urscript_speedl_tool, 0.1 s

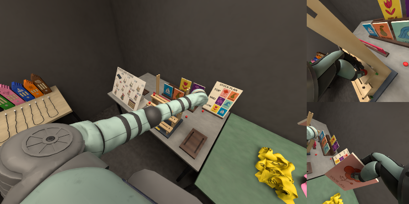R 504 167 167, 3 99 16, 23 -17 96, 3, tips 13 31 105, 21 46 106, 6 47 106. L 189 540 486, 1 100 0, 62 0 -79, 4, tips 13 -31 104, 20 -45 105, 6 -50 106. Base. Head 28 44. Camera 747, 0 70 71, 100 1 0

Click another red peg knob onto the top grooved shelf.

speedl(in_tool([0.000, 0.005, 0.002, 0.00, 0.00, 0.00]), a=5) # right
rq_move(255) # right
set_thumb([0.000, 0.000, 0.000]) # right
set_index([0.000, 0.000, 0.000]) # right
set_middle([0.000, 0.000, 0.000]) # right
speedl(in_tool([0.003, -0.004, -0.014, 0.00, 0.00, 0.00]), a=5) # left
rq_move(255) # left
set_thumb([0.000, 0.000, 0.000]) # left
set_index([0.000, 0.000, 0.000]) # left
set_middle([0.000, 0.000, 0.000]) # left
set_base([0.000, 0.000, 0.00])
set_head([0.00, 0.00])
